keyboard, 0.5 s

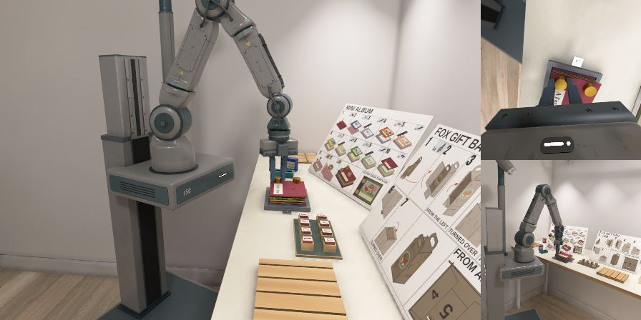R 117 309 962, 0 100 1, 98 0 22, 23. Base. Camera 370, 0 26 97, 100 0 0

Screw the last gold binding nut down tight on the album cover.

> r1 w1 e16 x9
